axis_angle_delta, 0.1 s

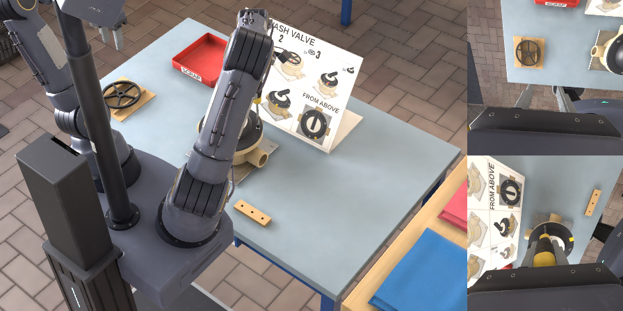R 456 -42 255, 0 0 -100, -95 -30 0, 29. L 325 376 308, 0 0 -100, -1 -100 0, 46. Base. Camera -645 -980 1540, 50 47 -73, 65 -76 -5

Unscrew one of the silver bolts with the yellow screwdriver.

right position: 0.0 -0.2 -0.3; rotation: 0.00 0.02 1.00 30.9; gripper: 0.0
left position: 0.0 0.0 0.0
base: 0.0 0.0 0.0
